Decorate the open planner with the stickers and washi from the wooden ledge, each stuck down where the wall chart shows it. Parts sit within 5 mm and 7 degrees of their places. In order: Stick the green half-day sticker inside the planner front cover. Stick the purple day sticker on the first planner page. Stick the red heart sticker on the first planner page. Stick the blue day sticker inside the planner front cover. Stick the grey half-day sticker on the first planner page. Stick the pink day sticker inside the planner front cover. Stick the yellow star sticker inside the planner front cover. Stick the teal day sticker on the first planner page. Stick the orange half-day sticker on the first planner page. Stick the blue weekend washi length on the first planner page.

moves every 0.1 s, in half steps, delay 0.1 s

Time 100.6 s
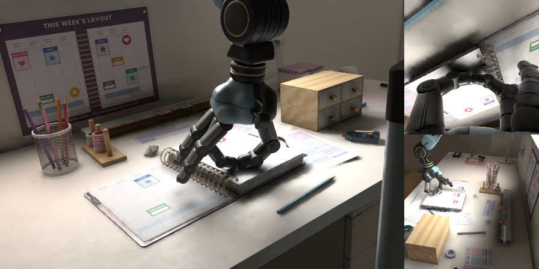C521 R510582418484598510402486485000t500488658i530605671m500507659r470606671e482418462

hold
hold
R499500503
R500500507e506498501
Re507496503
R499500503
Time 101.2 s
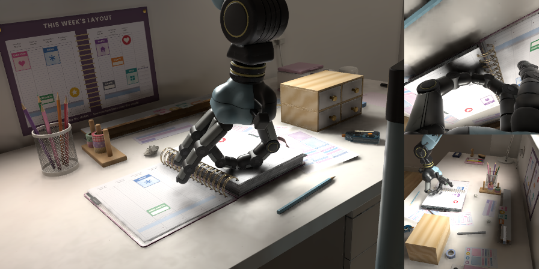C521 R510582419484598510402486485000t500488658i530605671m500507659r470606671e482417462

hold
hold
hold
hold
Rt500500499i500505497m500500499r500505497
Rt500496500i500513491m500506500r500513491
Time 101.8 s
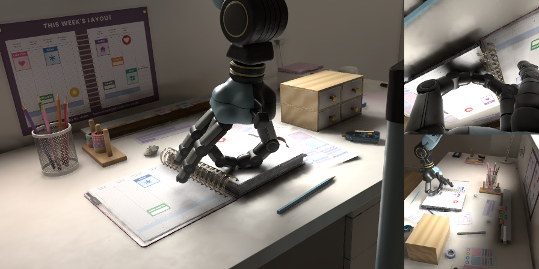C521 R509583419484598510402486485000t500488658i530606670m500508659r470606671e482417462

Rt500493501i500518487m500509501r500516489
Ri500514490m500508501r500514489
Ri500509493r500509493
Rt500496500
Rt500496500m500501500
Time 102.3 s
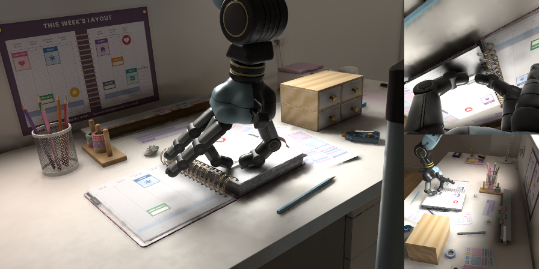C521 R509582419484598510402486485011t500482658i530625657m500516660r470624657e482417462

hold
R497500499
R494500499t500498501
R494500499
R494500499
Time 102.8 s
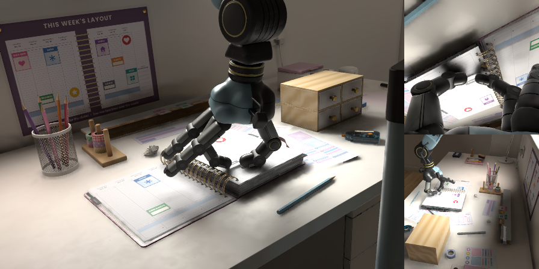C521 R509582419484598510402486485014t500479657i530625657m500517660r470625657e482417462

R494500499t500500501
R496500500
Rt500501501
R498502501
Rt500501501
